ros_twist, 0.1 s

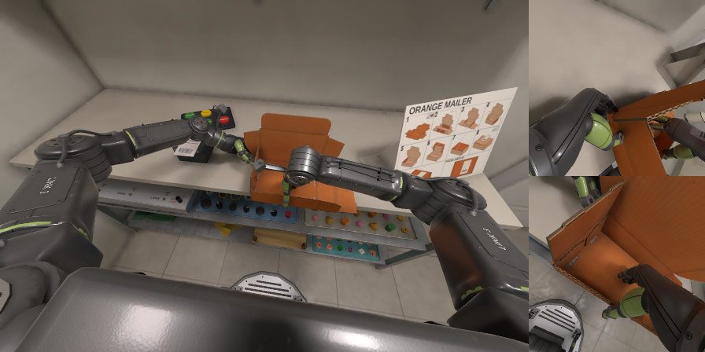R 394 -22 892, -30 0 -95, 95 1 -30, 74, tips 18 15 128, 19 106 124, 2 102 123, -12 107 121, -28 104 102. L 508 97 928, -52 -76 -39, -82 32 47, 22, tips 8 -25 123, 15 -78 125, 6 -45 65, -10 -41 57, -22 -41 52. Base. Head 8 54. Camera 93 12 1408, 59 8 -81, 14 -99 0

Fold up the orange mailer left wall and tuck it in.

right_twist: {linear: {x: 0.000, y: 0.004, z: 0.000}, angular: {x: 0.00, y: 0.00, z: 0.00}}
right_gripper: {position: 0.073}
right_thumb: {thumb_x: 0.000, thumb_y: 0.000, thumb_z: 0.000}
right_index: {index_x: 0.000, index_y: 0.000, index_z: 0.000}
right_middle: {middle_x: 0.000, middle_y: 0.000, middle_z: 0.000}
right_ring: {ring_x: 0.000, ring_y: 0.000, ring_z: 0.000}
right_little: {little_x: 0.000, little_y: 0.000, little_z: 0.000}
left_twist: {linear: {x: -0.004, y: -0.015, z: 0.004}, angular: {x: 0.09, y: 0.06, z: 0.67}}
left_gripper: {position: 0.022}
left_thumb: {thumb_x: 0.000, thumb_y: 0.018, thumb_z: 0.008}
left_index: {index_x: -0.001, index_y: -0.012, index_z: 0.000}
left_middle: {middle_x: 0.000, middle_y: 0.005, middle_z: 0.020}
left_ring: {ring_x: 0.009, ring_y: 0.009, ring_z: 0.009}
left_little: {little_x: 0.010, little_y: -0.002, little_z: 0.010}
cmd_vel: {linear: {x: 0.000, y: 0.000}, angular: {z: 0.00}}
head: {pan: 0.00, tilt: 0.00}
